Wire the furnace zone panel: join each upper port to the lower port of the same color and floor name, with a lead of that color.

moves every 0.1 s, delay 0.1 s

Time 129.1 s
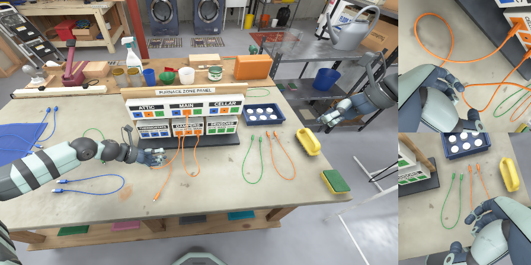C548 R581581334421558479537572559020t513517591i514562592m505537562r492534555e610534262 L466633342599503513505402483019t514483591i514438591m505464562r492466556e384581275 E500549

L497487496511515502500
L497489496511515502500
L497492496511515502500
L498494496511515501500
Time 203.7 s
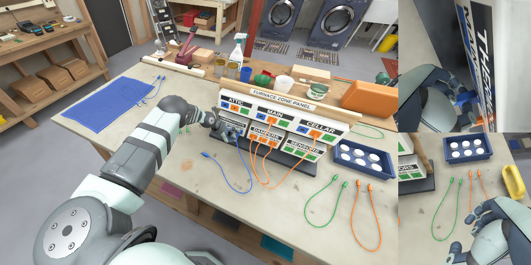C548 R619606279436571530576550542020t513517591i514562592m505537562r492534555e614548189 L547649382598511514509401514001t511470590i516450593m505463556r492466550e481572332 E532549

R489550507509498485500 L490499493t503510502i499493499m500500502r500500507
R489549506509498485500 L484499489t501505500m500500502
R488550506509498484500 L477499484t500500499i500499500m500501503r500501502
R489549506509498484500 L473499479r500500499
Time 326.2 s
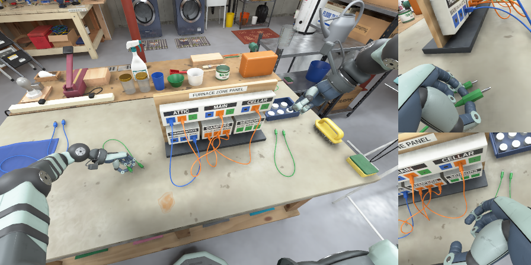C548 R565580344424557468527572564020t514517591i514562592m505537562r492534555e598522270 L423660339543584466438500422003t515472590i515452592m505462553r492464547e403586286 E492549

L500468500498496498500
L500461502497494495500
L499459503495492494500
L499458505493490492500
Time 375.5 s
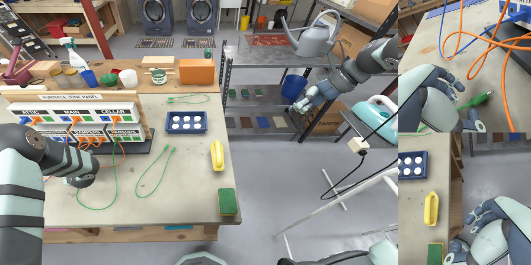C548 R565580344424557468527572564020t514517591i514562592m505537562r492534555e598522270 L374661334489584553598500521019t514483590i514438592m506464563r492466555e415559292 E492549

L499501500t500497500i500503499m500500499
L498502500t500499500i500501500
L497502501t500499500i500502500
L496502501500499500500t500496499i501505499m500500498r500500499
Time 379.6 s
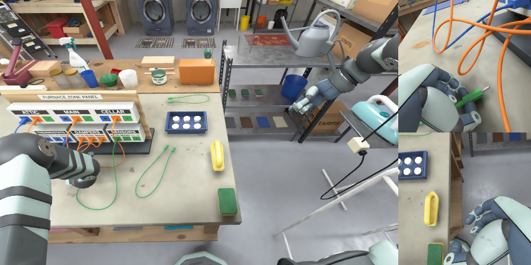C548 R565580345424557468527572564020t514517591i514562592m505537562r492534555e598522270 L370668336489584553598500521002t515473590i516453591m506463554r492466549e414566293 E492549

L499496499r500499499
L499494499t501493497i500507496r500499499
L500493499t500496499i499504498
L500493499
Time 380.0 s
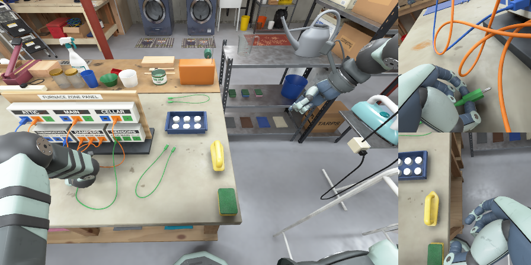C548 R565580345424557468527572564020t514517591i514562592m505537562r492534555e598522270 L370667336489584553598499521002t515472590i517453591m506462553r492465547e414565293 E492549

L500494499
L499494499t501496498m500500501
L499494499
L500494499
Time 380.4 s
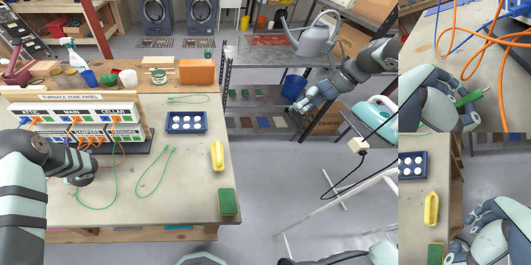C548 R565580344424557468527572564020t514517591i514562592m505537562r492534555e598522270 L370664336489584553598500521003t515473590i515452591m506462553r492464547e414563293 E492549

L500494499
L500493499
L499494499
L499496498
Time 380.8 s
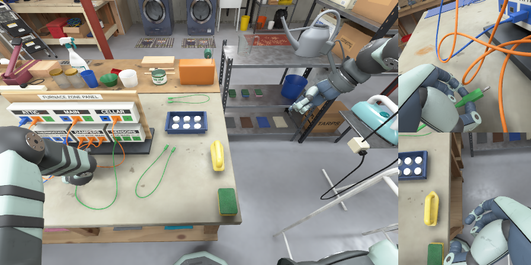C548 R565580344424557468527572564020t514517591i514562592m505537562r492534555e598522270 L370662336489584553598499521003t515473590i515452591m506462553r492464547e414560292 E492549

hold
L500499499
hold
L500499499
L500496494
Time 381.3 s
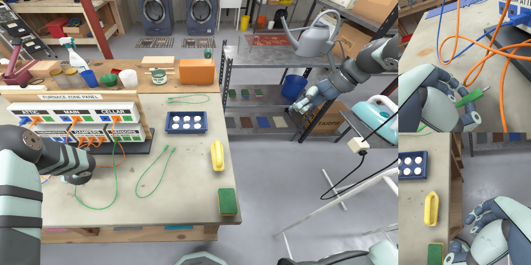C548 R565580345424557468527572564020t514517591i514562592m505537562r492534555e598522270 L370661336489584553598499521003t515473590i515452591m506462553r492464547e414559292 E492549

L500491488
L499483480e500482495
L498475475500500501500e499473491
L496466477499501502500e497469487
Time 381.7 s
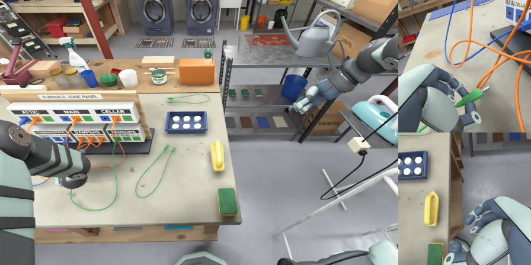C548 R565580344424557468527572564020t514517591i514562592m505537562r492534555e598522270 L370655330489584553598500521003t515473590i515452591m506462553r492464547e413554290 E492549

L493460482499501504500e498466484
L488456492498502506500
L483454503498503508500
L480455511497504510500
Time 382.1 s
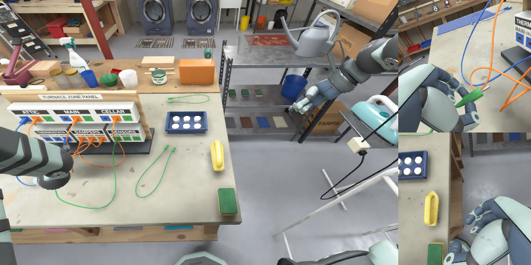C548 R565580345424557468527572564020t514517591i514562592m505537562r492534555e598522271 L366637325484584552598507518003t515473590i515452591m506462553r492464547e412539284 E492549

L476457516496505511500
L472464519495505513500
L470472521495504515500
L472484526495503514500
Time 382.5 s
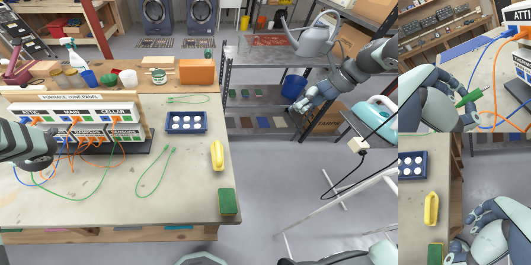C548 R565580345424557468527572564020t514517591i514562592m505537562r492534555e598522271 L355620332472584547596526510003t515473590i515452591m506462553r492464547e415532280 E492549

L476493531496503511500
L484500534498502507500t501495498i501505498
L491502535499501505500
L496501531
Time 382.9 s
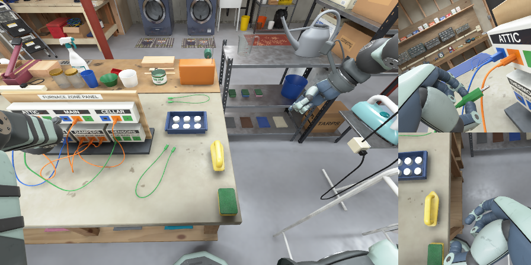C548 R565580345424557468527572564020t514517591i514562592m505537562r492534555e598522270 L345618346462581544591540505003t515473590i516452592m506462553r492464547e418541287 E492549

L499500526
L500499517
L500499509
hold
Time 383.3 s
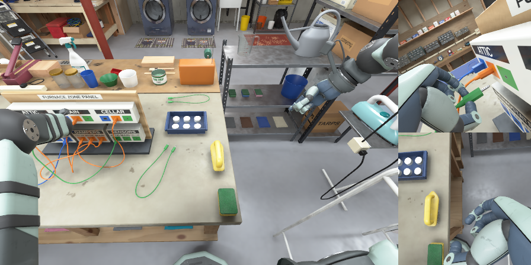C548 R565580344424557468527572564020t514517591i514562592m505537562r492534555e598522270 L344618356461581544591541505003t515473590i516452592m506462553r492464547e419549291 E492549

hold
hold
hold
hold
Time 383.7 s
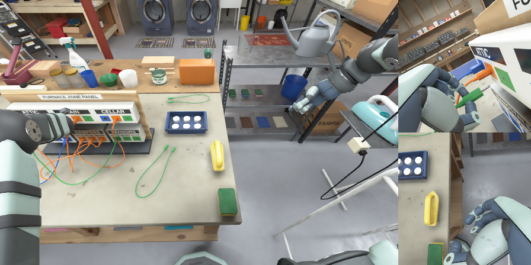C548 R565580344424557468527572564020t514517591i514562592m505537562r492534555e598522270 L344618357461581544591541505003t515473590i516452592m506462553r492464547e419550292 E492549

L499499498
hold
hold
hold
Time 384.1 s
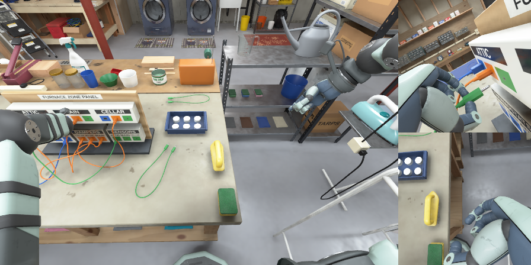C548 R565580344424557468527572564020t514517591i514562592m505537562r492534555e598522270 L344618357461581544591541505003t515473590i516452592m506462553r492464547e419550292 E492549

hold
hold
L500499500499500500500
L500499502497500500500
L501499504496500500500
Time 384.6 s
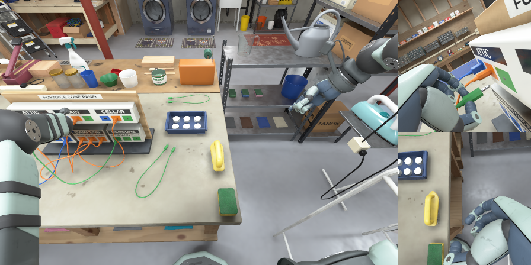C548 R565580344424557468527572564020t514517591i514562592m505537562r492534555e598522270 L344618357461581543591541505003t515473590i516452592m506462553r492464547e419550292 E492549

L501499504497500499500
L501499503498500499500
L500499503
L500499504
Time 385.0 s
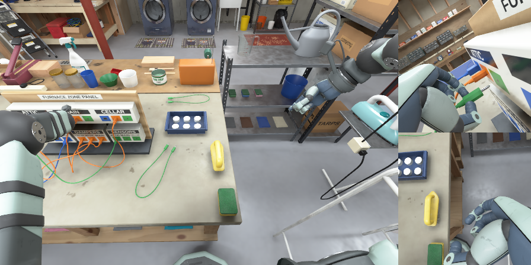C548 R565580344424557468527572564020t514517591i514562592m505537562r492534555e598522270 L344618359462583539591541503003t515473590i516452592m506462553r492464547e420552293 E492549

L500499504
L500499503
L501499502
L501499501
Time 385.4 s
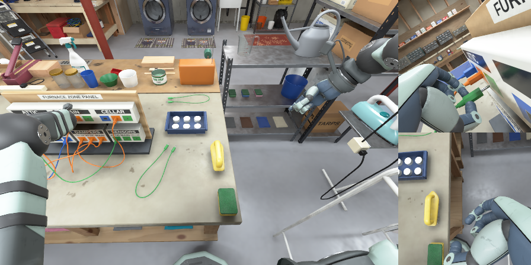C548 R565580344424557468527572564020t514517591i514562592m505537562r492534555e598522270 L344618361462584539591541503003t515473590i516452592m506462553r492464547e420554293 E492549

L500499501
L499499500
L498501500
L498501501
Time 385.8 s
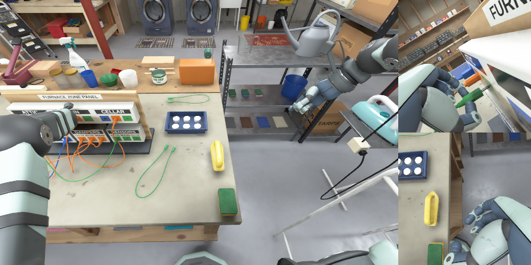C548 R565580344424557468527572564020t514517591i514562592m505537562r492534555e598522270 L344618362462583539591541503003t515473590i516452592m506462553r492464547e420555294 E492549

L500499501
L501498502
L501499503
L500500503i501506497
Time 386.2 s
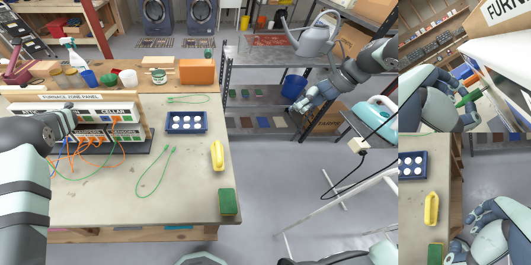C548 R565580344424557468527572564020t514517591i514562592m505537562r492534555e598522270 L344618363462584539591541503003t515473590i516452592m506462553r492464547e420556294 E492549

L500499498t501494498i501507496
Lm500500499
hold
Lr500499500
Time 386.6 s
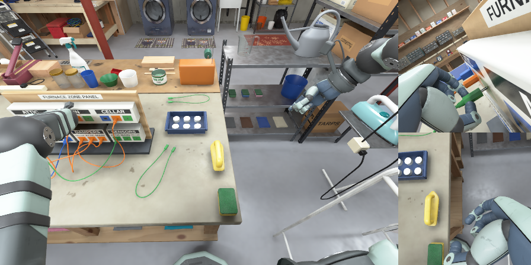C548 R565580345424557468527572564020t514517591i514562592m505537562r492534555e598522270 L344618363462583539591541503003t515473590i515453591m506462553r492464547e420556294 E492549

hold
hold
Lt500496499i501504498
hold
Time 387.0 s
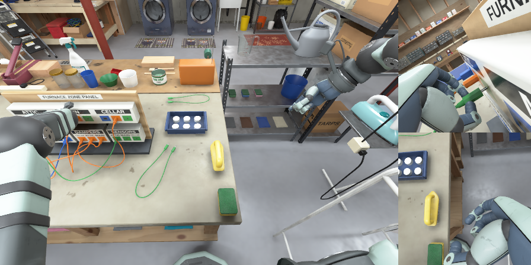C548 R565580344424557468527572564020t514517591i514562592m505537562r492534555e598522270 L344618363462583540591541503003t515473590i515453591m506462553r492463547e420556294 E492549

Li501505497m500500501
L500500501501501500500t501492497i501507496r500501500
L499500504502503501500t501490496i501509495
L500500505502502501500t502489495i502510494
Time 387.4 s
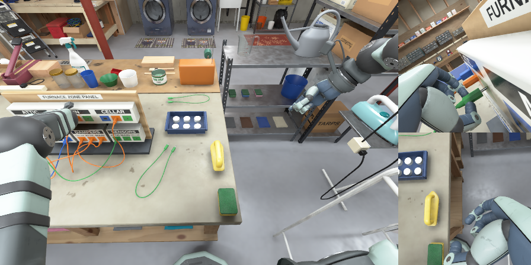C548 R565580344424557468527572564020t514517591i514562592m505537562r492534555e598522270 L344618363462583540591541502003t515473591i515453591m506462553r492464547e420556294 E492549

L501500505502498500500t503487494i503512493
L502501504502495500500t503486493i503514492m500500499r500499500
L502500504503495500500t503484492i503515490
L502500505503495500500t504482490i504516488
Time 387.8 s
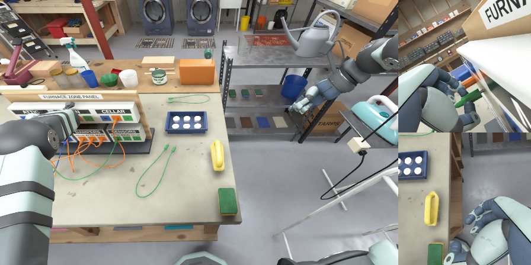C548 R565580345424557468527572564020t514517591i514562592m505537562r492534555e598522271 L344618365460582541591542506002t514472590i516453591m506462553r492464547e421559295 E492549

L503500506503495500500t504481490i504517488
L503500505502496500500
L502500505
L503500506501500500500
